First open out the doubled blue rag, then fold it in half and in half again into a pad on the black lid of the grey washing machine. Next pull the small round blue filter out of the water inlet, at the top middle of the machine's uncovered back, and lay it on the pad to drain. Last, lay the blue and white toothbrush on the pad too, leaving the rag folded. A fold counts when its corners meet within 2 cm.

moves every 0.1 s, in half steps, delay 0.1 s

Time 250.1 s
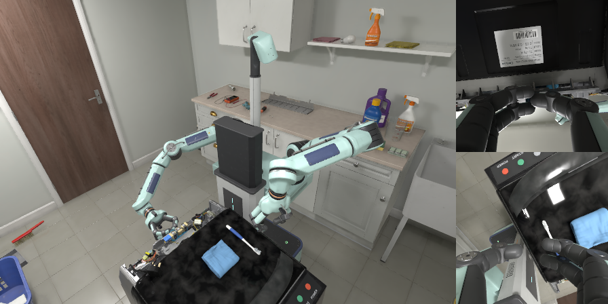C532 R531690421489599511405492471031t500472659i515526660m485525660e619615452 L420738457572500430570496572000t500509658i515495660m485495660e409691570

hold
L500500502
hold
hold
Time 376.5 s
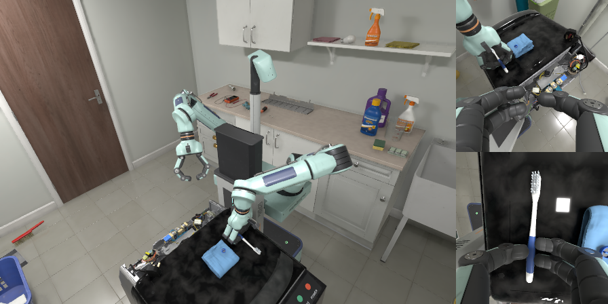C532 R500719434488599511431500428008t500483658i515513659m485514660e594634445 L455669469509588454402499479020t500522659i515479660m485479660e436623588

hold
hold
R500498500
R502496500
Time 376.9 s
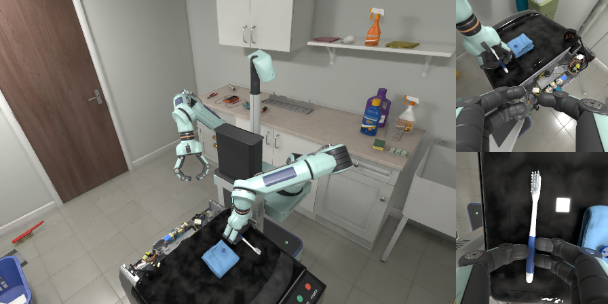C532 R500719434488599511431500428008t500483658i515513659m485514660e594634445 L455669469509588454402499479020t500522659i515479660m485479660e436623588

R502490500
R502486498
R502480498
R503474496
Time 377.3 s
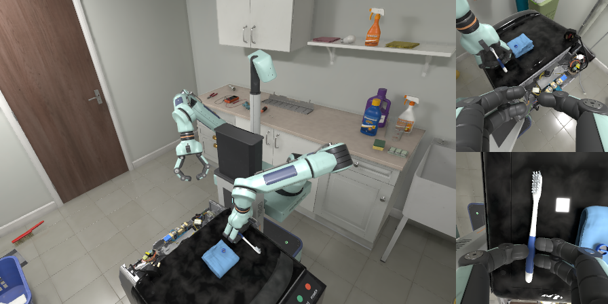C532 R501717433488599511431500428008t500483658i515513659m485514660e594633446 L455669469509588454402499479020t500522659i515479660m485479660e436623588

R503468496
R505460497
R505458497
R505466497
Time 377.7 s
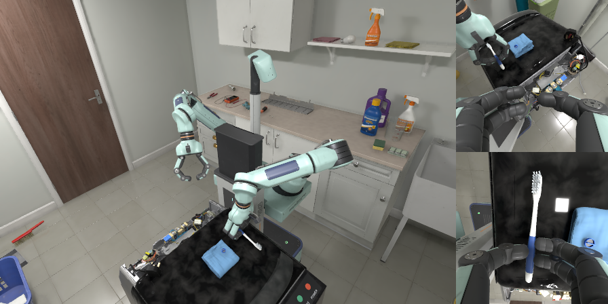C532 R502710433488599511431500428008t500483658i515513659m485514660e595630448 L455669469509588454402499479020t500522659i515479660m485479660e436623588

R502478498
hold
hold
hold
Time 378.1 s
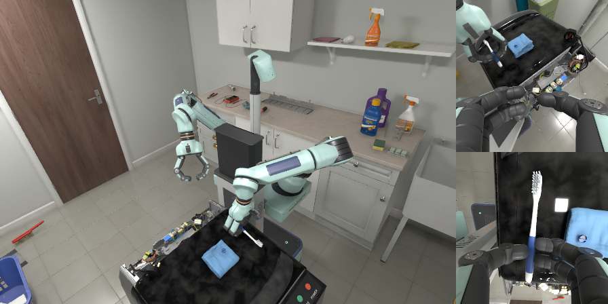C532 R502706432488599511431500428008t500483658i515513659m485514660e595628450 L455669469509588454402499479020t500522659i515479660m485479660e436623588

R490500488500490498500
R480500476500482498500
R468500464503472496500
R461500455505466497500
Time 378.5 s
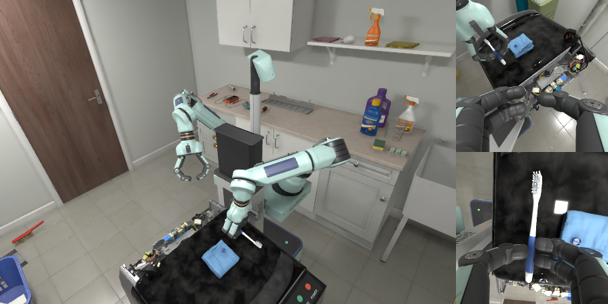C532 R499706429488599511437501422008t500483658i515513659m485514660e592629449 L455669469509588454402499480020t500522659i515479660m485479660e436623588

R456500452505462497500
R454500449503462496500e447530477
R454500449503462494500e448540473
R456502450503460496500e448542473
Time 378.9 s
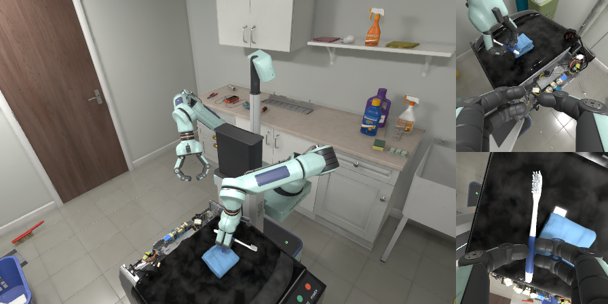C532 R490706419489599511461506408008t500483658i515513659m485514660e582634445 L455669469509588454402499480020t500522659i515479660m485479660e436623588

R456502450503460496500e447540479
R458500452503464496500e444540482
R460504459503468496500e448540485
R467508466500472498500e455532490
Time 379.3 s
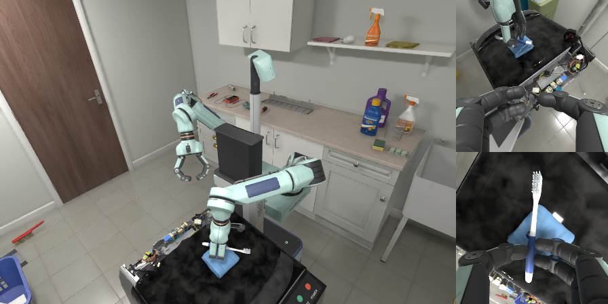C532 R481706408489599511488510401008t500483658i515513659m485514660e569643440 L455669469509588454402499480020t500522659i515479660m485479660e436622588

R476512476500478498500e468524495
R482516485500486498500e479522494
R489522494500494500500e492520490
R494526499e504520489
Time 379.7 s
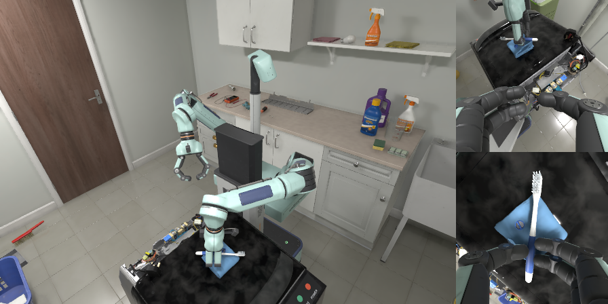C532 R476709403489599511502511401008t500483658i515513659m485514660e561649438 L455669469509588454402499479020t500522659i515479660m485479660e436622588

R498520502 L502500500
R498514502
hold
R500502500
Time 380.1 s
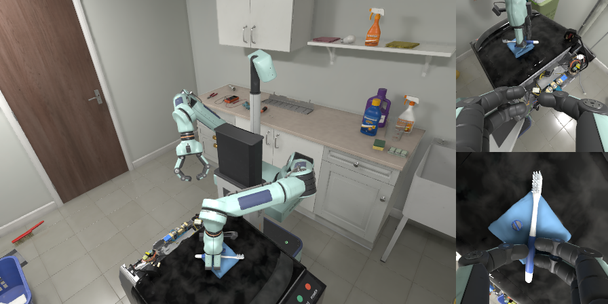C532 R475713404489599511502511401008t500483658i515513659m485514660e562652436 L455669469509588454402499479020t500522659i515479660m485479660e436622588

hold
hold
R500500500500498500500t500502499i500499500m500499500
Rt500498500i500504500m500504500
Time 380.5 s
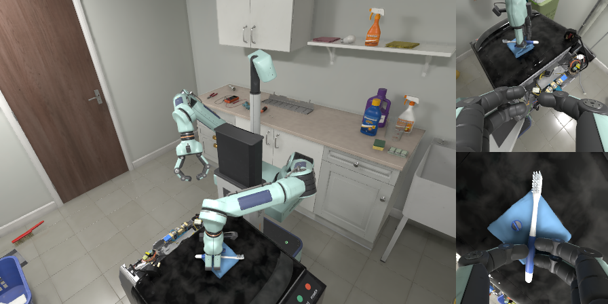C532 R475713403489599511502511401008t500483658i515513659m485514660e562652436 L455669469509588454402499479020t500522659i515479660m485479660e436622588

Rt500493500i500509500m500509500
Rt500491500i500510500m500510500
hold
hold
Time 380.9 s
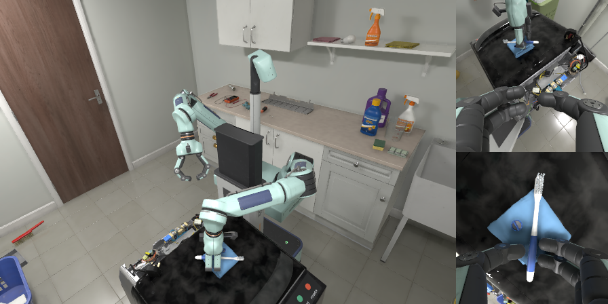C532 R475713403489599511503511401024t500476658i515522660m485522660e562652436 L455669469509588454402499479020t500522659i515479660m485479660e436622588

hold
hold
hold
hold
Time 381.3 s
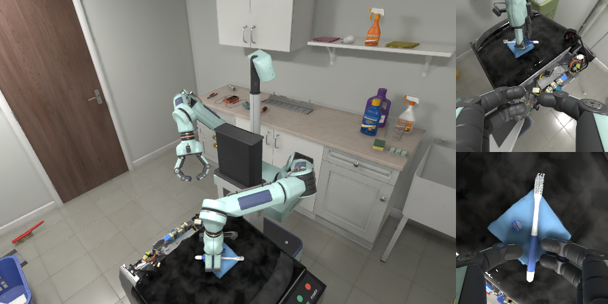C532 R475713403489599511503511401028t500474658i515524660m485524660e562652436 L455669469509588454402499479020t500522659i515479660m485479660e436622588

hold
hold
R504494501
R506484503
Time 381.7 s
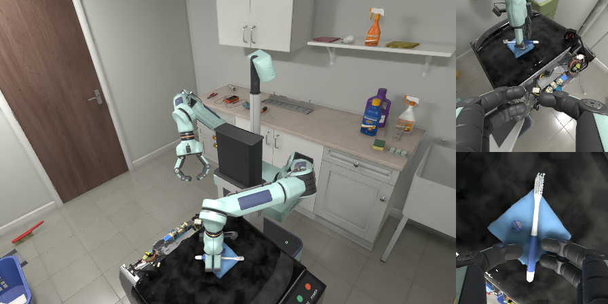C532 R475713403489599511503511401028t500474658i515524660m485524660e562652436 L455669469509588454402499479020t500522659i515479660m485479660e436622588

R513472506
R521462510
R534458514
R550458519
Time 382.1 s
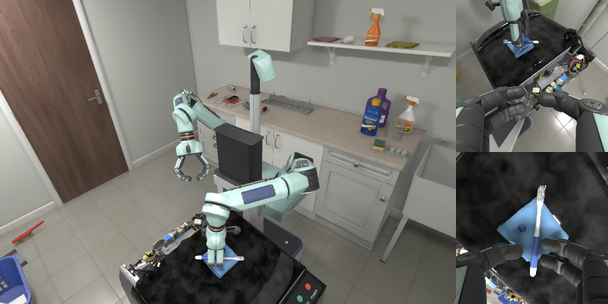C532 R479707405489599510503511401028t500474658i515524660m485524660e565649437 L455669469509588454402499479020t500522659i515479660m485479660e436622588

R567460524
R578462528
R584464531
R584464531
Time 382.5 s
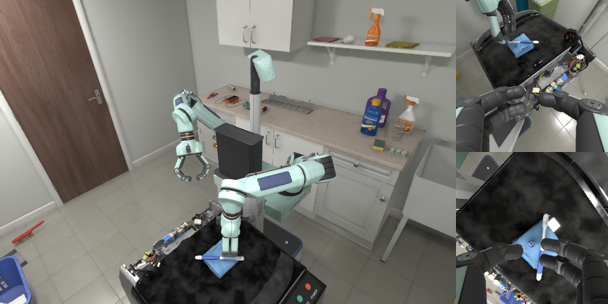C532 R493699410488599510503510401028t500474658i515524660m485524660e579640441 L455669469509588454402499479020t500522659i515479660m485479660e436622588

R586464531
R586466531
R586466531
R584464531
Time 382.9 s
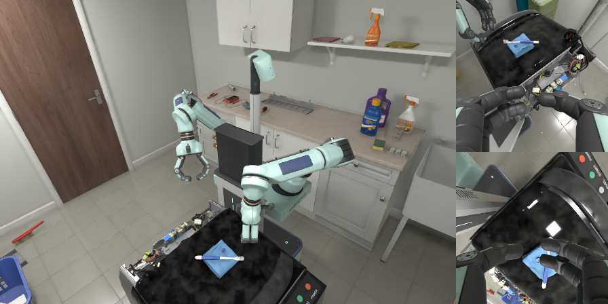C532 R511691417488599510503510401028t500474658i515524660m485524660e596629449 L455669469509588454402499479020t500522659i515479660m485479660e436622588

R574468527
R559476522
R536484514
R515494507
